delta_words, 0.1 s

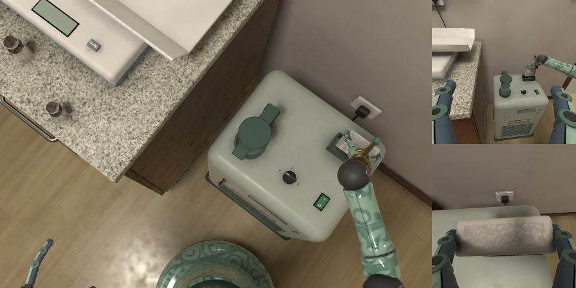R 369 1042 191, 40 75 53, 80 0 -61, 83, tips 0 -48 97, 0 46 97. L -222 682 -67, 69 23 69, 70 1 -71, 83, tips 0 50 96, 0 -49 97. Camera 1867, 1 98 18, 100 -1 0

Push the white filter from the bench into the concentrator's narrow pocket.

R right 2 down 15 away 2 close 15t500535502i500448492 L right 0 tipaway 0
